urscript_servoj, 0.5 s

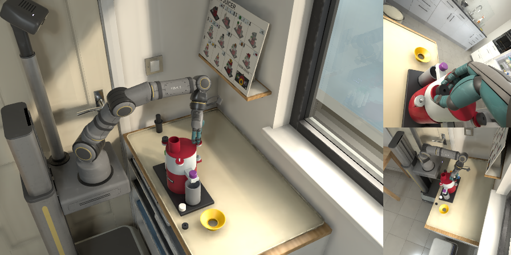R joints 38 30 39 72 -48 107 125, 448 -187 235, 0 0 -100, -63 -77 0, 21, tips 15 22 104, 18 57 105, 3 56 105. Torso joints 496. Base. Camera -64 -1180 1177, 34 70 -62, 90 -44 0
servoj([0.6656, 0.5216, 0.6754, 1.2509, -0.8407, 1.8678, 2.1731])
rq_move(188)
set_thumb([0.015, 0.022, 0.104])
set_index([0.018, 0.057, 0.105])
set_middle([0.003, 0.056, 0.105])
set_torso([0.496])
set_base([0.000, 0.000, 0.0000])

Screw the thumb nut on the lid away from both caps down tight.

servoj([1.0394, 0.0738, 0.8216, 1.7645, -0.6911, 1.0842, 1.3149])
rq_move(167)
set_thumb([0.014, 0.019, 0.104])
set_index([0.018, 0.060, 0.105])
set_middle([0.003, 0.059, 0.105])
set_base([0.000, 0.000, -0.0001])
